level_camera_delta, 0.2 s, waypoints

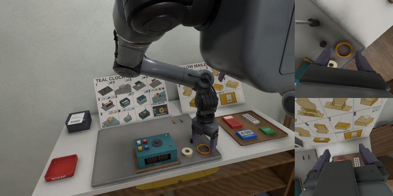R 420 343 909, -8 91 42, 98 0 18, 94. L 191 513 581, 0 100 0, 64 0 -77, 74. Base. Camera 557, -4 42 91, 99 10 0

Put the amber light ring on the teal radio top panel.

R500500500 L500506500500500500500 B500500500
